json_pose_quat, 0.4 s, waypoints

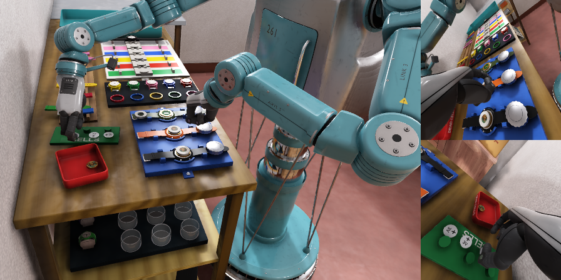R 641 -98 828, 5 -1 -100, 45 89 1, 15, tips 18 26 106, 18 68 108, 7 43 74. L 383 42 858, 0 2 -100, -19 98 2, 0, tips 33 -78 94, 29 -110 121, 5 -40 64. Base. Camera 735 593 1297, -47 -67 -57, -86 51 11
{"right": {"position": [0.641, -0.098, 0.828], "rotation": [0.023, 0.230, 0.973, 0.001], "gripper": 0.015, "thumb": [0.018, 0.026, 0.106], "index": [0.018, 0.068, 0.108], "middle": [0.007, 0.043, 0.074]}, "left": {"position": [0.383, 0.042, 0.858], "rotation": [0.001, 0.095, -0.995, -0.009], "gripper": 0.000, "thumb": [0.033, -0.078, 0.094], "index": [0.029, -0.110, 0.121], "middle": [0.005, -0.040, 0.064]}, "base": [0.000, 0.000, 0.000]}

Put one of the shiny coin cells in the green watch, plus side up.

{"right": {"position": [0.644, -0.119, 0.827], "rotation": [0.001, 0.276, 0.961, 0.003], "thumb": [0.017, 0.026, 0.107]}, "left": {"position": [0.384, 0.042, 0.857], "rotation": [0.002, 0.095, -0.995, -0.009], "index": [0.029, -0.109, 0.122]}}
